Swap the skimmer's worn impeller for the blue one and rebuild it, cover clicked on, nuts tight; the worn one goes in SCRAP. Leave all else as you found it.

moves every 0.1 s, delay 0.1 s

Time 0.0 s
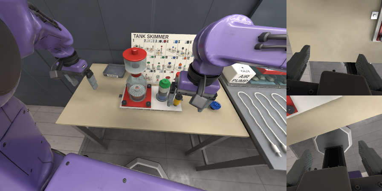C552 R534576297500600500597500478094e600517246 L429588334500600500597500477094e462503262 E513552

hold
R500497500 L500498500
R500491500e500492500 L500492500e500492500
R500483500e500483500 L500483500e500483500
R500474500e500475500 L500473500e500475499
R500469499e499472498 L500468499e500473498
R500470500e499472499 L500470500e500473498
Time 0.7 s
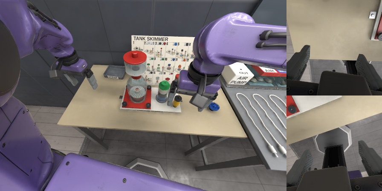C552 R534575297500600500597500478094e600516246 L429587334500600500597500477094e462502261 E513552

R500472500e499473499 L500472500e500474499
R500475500e500475500 L500475500e500474500
R500475500e500475500 L500475500e500475500
R500476500e500475500 L500476500e500475500
R500478500e501476501 L500478500e500475502
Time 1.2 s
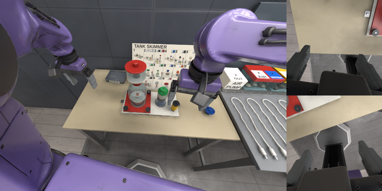C552 R534574297500600500597500478094e600515245 L429586333500600500597500477094e462502261 E513552

R500485500e501480502 L500485500e500479503
Re502489502
hold
hold
hold
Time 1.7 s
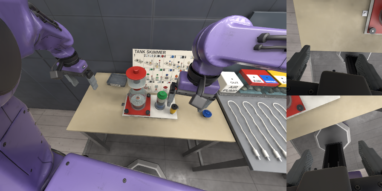C552 R534576297500600500597500478094e600517246 L429588334500600500597500477094e462503262 E513552

hold
B501500504
B504500517
B507500535
R498500501 L498500501 B511501552
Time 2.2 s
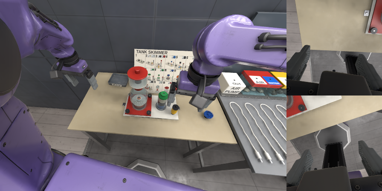C551 R534576298500600500597500478094e600517247 L429588334499600500597501477094e461503262 E513552

L497501501 B513501560
B513501560
B511501551
B508500537
B504500517
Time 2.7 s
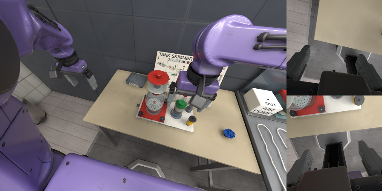C552 R534576297500600500597500478094e600517246 L429588333500600500597500477094e462503261 E513552

L502499499
R502500499
hold
hold
hold
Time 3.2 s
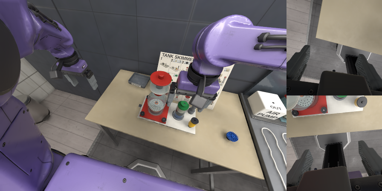C552 R534576297500600500597500478094e600517246 L429588334499600500597500477094e462503262 E513552

hold
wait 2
L501501499499500500500
L504505497497501499500
L508510493493503497500e488498505
L514515487489504496500e479496508
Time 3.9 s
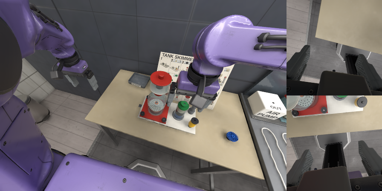C552 R534576297500600500597500478094e600517246 L431590332501600494597497476094e461503263 E513552

L518518483484506495500e471495511
L522519478481508494500e466496515
L525518476479511494500e460498518
L527515474479513494500e454500519
L526510474479516495500e448503520
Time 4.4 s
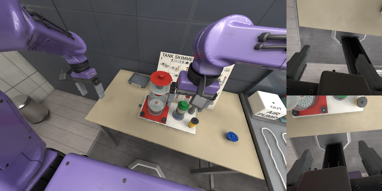C552 R534576297500600500597500478094e600517246 L440597323506595468593483466094e445502269 E513552

L524504476481518496500e443508521
L520497481485520497500e439513520
L516492488490520497500e437518519
L511487496495519498500e436524517
L505483505501518498500e437529515
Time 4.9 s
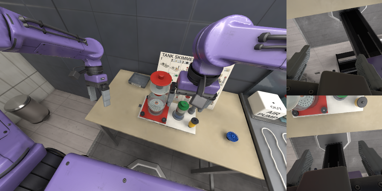C552 R534576297500600500597500478094e600517246 L449596315497585448579470446094e419508278 E513552

L500480513508515498500e439534511
L495477520513511498500e442538507
L490475525517506498500e447541504
L485474529519502498500e452542502
L480474530520498498500e458541499
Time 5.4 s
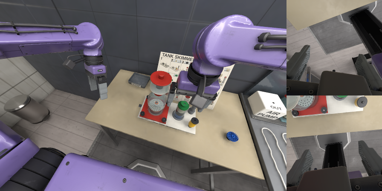C552 R534576297500600500597500478094e600517246 L446586324492594467568481429094e394524281 E513552

L477474530520494497500e464540497
L475476527519492497500e469537495
L474479523517491497500e475533494
L476482518514491498500e481527494
L480486514511492498500e486521495
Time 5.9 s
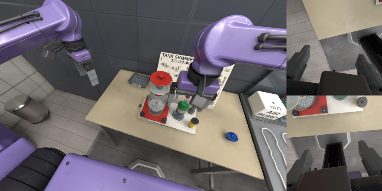C552 R534576297500600500597500478094e601517246 L436576336499600493575497434094e381540279 E513552

L486490509507494499500e491514497
L492495505
hold
hold
L501500500500500500500
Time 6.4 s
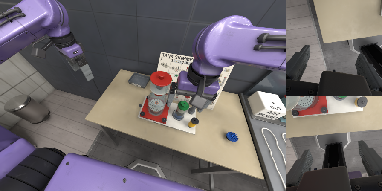C552 R534576297500600500597500478094e600517246 L432574339500600500579500438094e379544278 E513552

hold
hold
R490496506500497500460 L513497496500502500460e503498504
R479492514500493500460 L527494493500504500460e509492509
R467486526500488500472 L544490489501507500460e516482512
R462482537500485500500 L555488487501508500486e523474514
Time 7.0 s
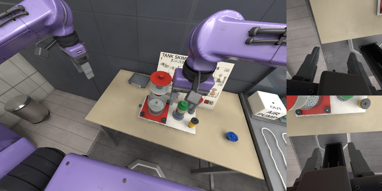C551 R528574302500600500599500485045e595516251 L439572337500600500576500435052e381541281 E513552

R464479547500483500500 L562487485500509500500e529470515
R470477554500481501500 L562487484500509500500e532471516
R481478557501481501500 L552489487500508499500
R491479557501483501500 L539491490500506499500
R498484548501486500500 L522495494
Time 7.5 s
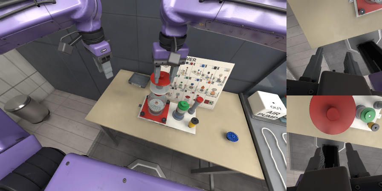C552 R516564324500600499599500512045e577518267 L463567330499600501568501426044e393529286 E513552

R501488537501490500500e480513519 L510497497
R502494521
R502497510501498500500
R502499502
hold
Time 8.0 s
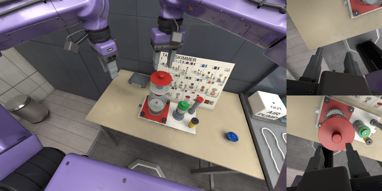C552 R517561334500600500598500521045e571522272 L466566330500600500567500426044e395528287 E513552

hold
E498500
E483502
E458506
E439509
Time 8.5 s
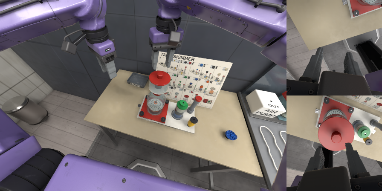C552 R511561335500600500597500526045e569521276 L460566328500600500571500430044e392528281 E509552

E438509
hold
hold
hold
hold
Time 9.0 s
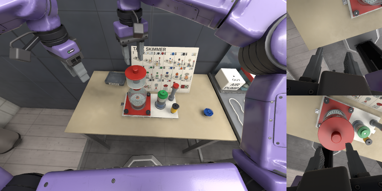C554 R488560336500600500589500546045e557521291 L440565318500600500584500446044e384527258 E497554

hold
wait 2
R501510503
R501519505
R502528507
R502530506
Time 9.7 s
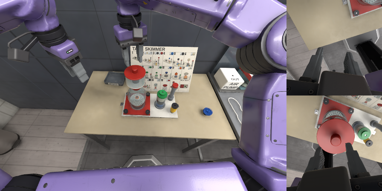C554 R488565338500600500589500546045e558522293 L440565318500600500585500447044e383527258 E497554

R502530504e507511509
R501526501e507510508
R500517500
hold
R500502500
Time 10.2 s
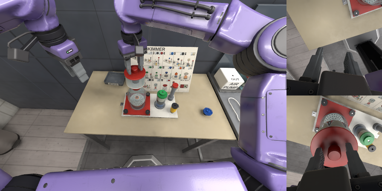C554 R489575339500600500589500546045e561526295 L440565318500600500585500447044e383527258 E497554

hold
hold
R500500500500500500471
hold
hold
hold
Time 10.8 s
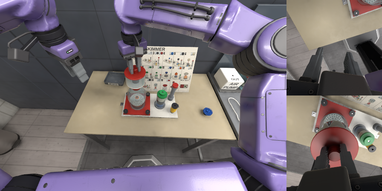C554 R489575339500600500589500546025e561526295 L440565318500600500585500447044e383527258 E497554

R500493500
R501480500
R509471501 L507501503
R520471502 L520503508
R536482505e527496495 L538506515
R552497509e541502497 L555508522
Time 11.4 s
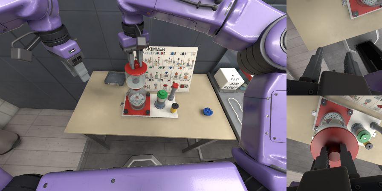C554 R493567339500600500589500546025e564523293 L444566320500600500585500447044e388525262 E497554

R563511511e551509498 L566510527
R567521512e554514496 L571511530
R565527510e553518495 L571511529
R563530509e550521494 L568510528
R561533509e547523492 L560509524
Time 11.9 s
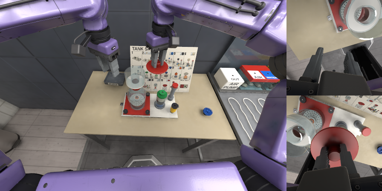C554 R519573343499600500589500546025e587529291 L472570331499600500584501446044e411520278 E497554

R561535510e544525491 L549508520
R559537510e541527489 L534505513500501499500
R559538509e538528488 L517503507
R557539509e535529487
R556540509e532529486 L500500500501500499500
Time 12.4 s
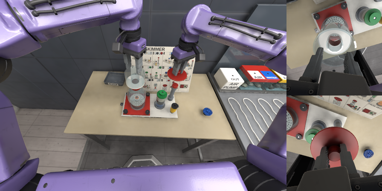C554 R549591348499600500589501546025e605541286 L489573338500600499584500446044e424522285 E497554

R556542509e528529486
R556543508e525527485 L500499500
R556544509e522526485
R554544509e519525486
R553546508e516525488
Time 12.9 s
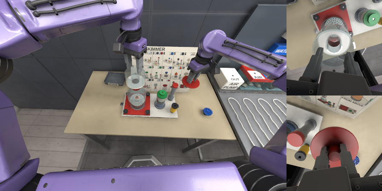C554 R573610352499600500589501546025e616553280 L489573338500600500584500446044e423522285 E497554

R551547508
R550549508
R547551508
R540550506
R530546505
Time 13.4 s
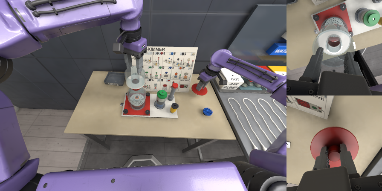C554 R593630355500600499589501546025e620562277 L489573338500600500584500446044e423522285 E497554

R518538503
R508529502
R501519501
Re500507501
hold
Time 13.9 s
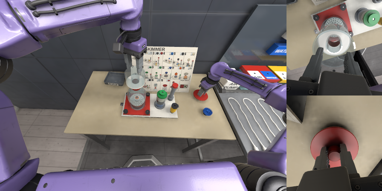C554 R600645356500600500589500546025e619566278 L489573338500600500584500446044e423522285 E497554

hold
hold
hold
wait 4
L500511500
L500521501500499501500
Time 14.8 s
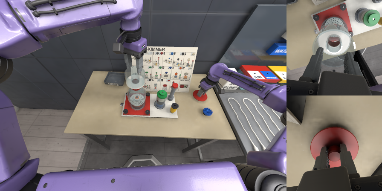C554 R599645356500600500589500546025e619567278 L489573338500600500584500446044e423522285 E497554

L499528501e496510507
R500499500 L500526501
L500518500
hold
hold
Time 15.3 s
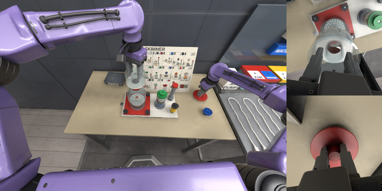C554 R600645356500600500589500546025e619567278 L489583338499600500585500447044e422525287 E497554

hold
hold
R499500500500500500520 L500500500500500500524
hold
hold
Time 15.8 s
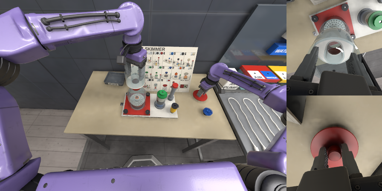C554 R599645356500600500589500546045e619567278 L489583338499600500585501447066e422525287 E497554

hold
R500497500 L500497500
R500485500 L500487500
R499469501 L498477500
R493450504501497500500 L491476502
R485438508501493500500 L481482506
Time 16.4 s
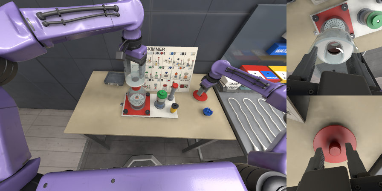C554 R599636357500600500588500547045e620564277 L488577339499600500585501447066e423523286 E497554

R471436516502487501500 L464491514e480504498
R457443522503482502500 L449498521e472509499
R444457527504476503500 L438504526e466514499
R434470527504471504500 L434508528e467515498
R427484523504468505500 L433512528e469517498
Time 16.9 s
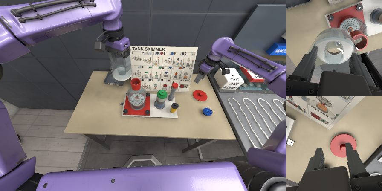C554 R580613366496600505571500570045e612556285 L467576348500600500585500447066e411527285 E497554

R423494518505466506500 L434516527e472518499
R421505510504466507500e473508526 L435520526e474520500
R421511503504466508500e474512524 L436524526e477522501
R422518495503466508500e475515521 L438528525e479524502
R423522488502466508500e475516519 L441533524
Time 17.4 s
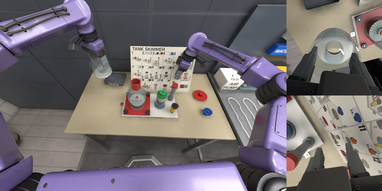C554 R546614370483598505527500596045e600559297 L438586360500600500584500446066e400536285 E497554

R426526481501467508500e476517517 L444538523
R429528475500469508500e476520516 L448544521
R434531471500471507500e478520513 L453550519
R440532469500473506500e479521511 L460557517
R454530473499479505500 L468562514
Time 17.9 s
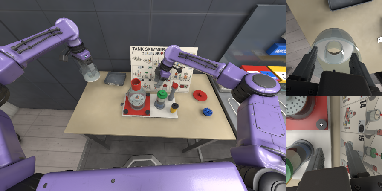C554 R513629359473596493476500597045e589567304 L414609369500600499584500446066e395549288 E497554

R468525479499486504500 L476564510
R484516488499493502500 L485559506
R494508494500497501500 L493551503e500523505
L499538502e500520503
L501527501e501514503
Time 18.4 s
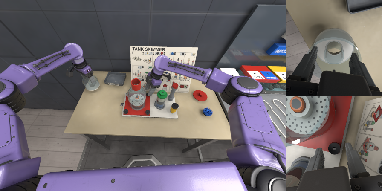C554 R506634354471595490467500594045e585571305 L409631372500600499584500446066e394560290 E497554

R500499500 L501515501
hold
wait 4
R501500500
hold
hold
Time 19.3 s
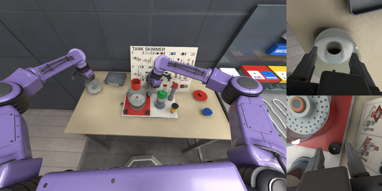C554 R506634355471595490467500594045e585571305 L409635372500600500584500446066e395562291 E497554

hold
L500500500500500500490
L500500500500500500490
L500500499500500500488
hold
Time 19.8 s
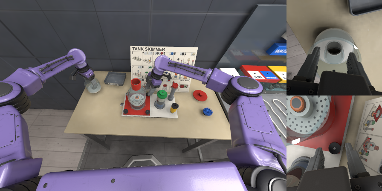C554 R506634355471595490467500594045e585571305 L409635372500600500584500446044e395562291 E497554

hold
R500500500 L500499500
L500497500
L500487500
L502476499
L509471493501502500500
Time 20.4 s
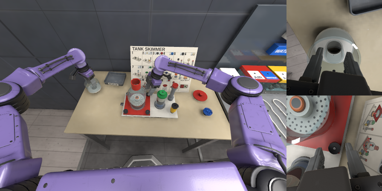C554 R506634355471595490467500594045e585571305 L409633372500600500584500446044e394560290 E497554

L520475485503505499500
L535484473504508497500e478487478
L547492463505511496500e475491475
L557500455506513494500e475496475
L561505452506514494500e480498479
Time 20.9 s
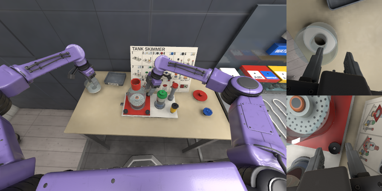C554 R506634355471595490467500594045e585571305 L421624362503600505579501438044e386554282 E497554

L563509451506514493500e484501483
L562511451506514493500e489503488
L562512451505514493500e493504493
L562514450505514493500e497505498
L561514452505514492500e500505502
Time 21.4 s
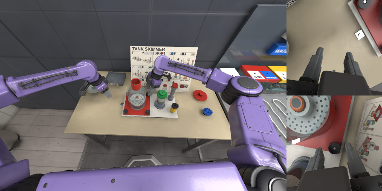C554 R506634355471595490467500594045e585571305 L451629338515598514562501422044e381555277 E497554

L558515454504513492500e505504507
L549512461503511493500e507505509
L537510470502508495500e507505509
L522506483501505497500
hold
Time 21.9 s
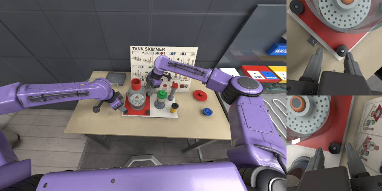C554 R506634355471595490467500594045e585571305 L470634323526595515550501413044e383556280 E497554

L503501498
L500500499
hold
R500501500 L500501500
R499508499500499500500 L501508499
R499516499 L501516499500500499500
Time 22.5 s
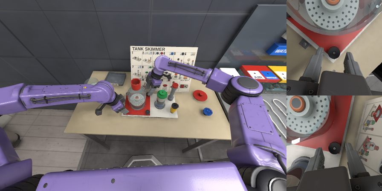C554 R506634355471595490467500594045e585571306 L471634322526595515549500413044e384557281 E497554

R499522499 L501520499
R499521500 L500519500
R500514500 L500513499
R500506499
hold
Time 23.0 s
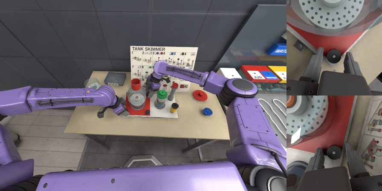C554 R506642354471595489466500594045e584574306 L471642322527595515549500413044e384560282 E497554

hold
L500500500
R500500500500500500460 L500500500500500500460
R500500500500500500460 L500500500500500500460
R500500500500500500460 L500500500500500500460
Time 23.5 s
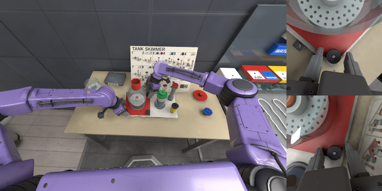C554 R506642354471595490466500594025e584574306 L471642322527595515549500413026e384560282 E497554

R500500500500500500490 L501500499500500500490
R500500500500499500490 L501500500500499500490
R500500500500494500490 L501500500500494500490
R500500500500488500500 L501500500500488500500e501499501
R500500500500483500500 L501500500500483500500
R500500500500481500500 L501500500500481500500
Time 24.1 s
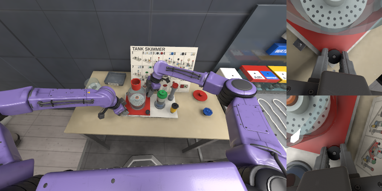C554 R506642354472595487459500591025e583575306 L471642322526595517556500417026e385559282 E497554

R500500500500481500500e489507503 L501500500500480500500
R500500500500481500500 L501500500500481500500
R500500500500481500500 L501500500500481500500
R500500500500482500500 L501500500500482500500e505498505
R500500500500488500500 L501500500500488500500
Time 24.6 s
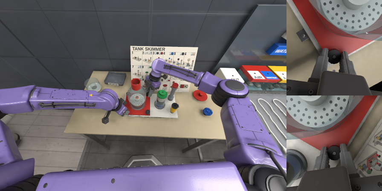C554 R506642354477595480434500575025e578577308 L471642322520595524577500437026e387557284 E497554

R500500500500494500500 L501500500500494500500
hold
hold
hold
R500500500500500500510 L501500500500500500510
R500500501500500500505 L501500500500500500504
